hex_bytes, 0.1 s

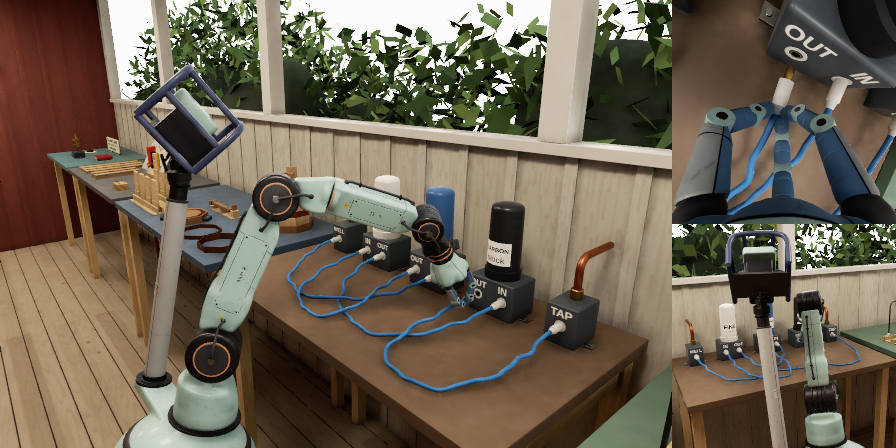R 313 553 1127, 44 88 19, 52 -8 -85, 4, tips 0 -21 145, 4 1 146, -4 -1 146. Base. Camera 607, -1 29 96, 100 2 0

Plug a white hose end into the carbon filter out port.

8427E8821800800800C2C800800800800800800800800800800800800
